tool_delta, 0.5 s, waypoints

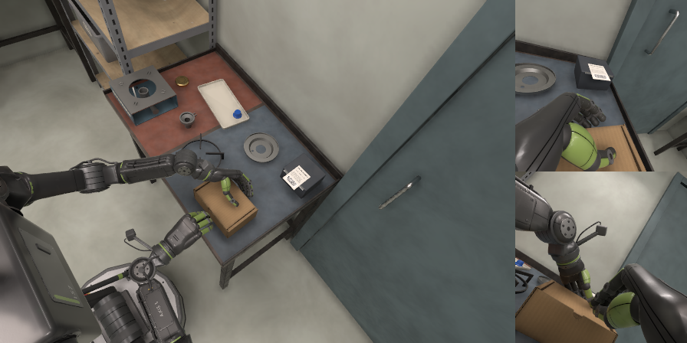R -56 883 321, 55 58 60, 43 -81 39, 0, tips 13 41 124, 22 50 125, 4 50 125, -13 50 121, -28 53 109. L 67 912 402, 52 57 -64, -75 -6 -66, 44, tips 15 -18 124, 21 -76 126, 4 -76 125, -12 -77 122, -28 -79 109. Base. Camera 997, 11 87 48, 99 -13 0

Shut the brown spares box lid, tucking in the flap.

R498509498500500500501t500494500i502509502m499507501r500508501l500507500 L505500494500500500501t497502501i500500500m500501500r500501500l500501500 B500500500
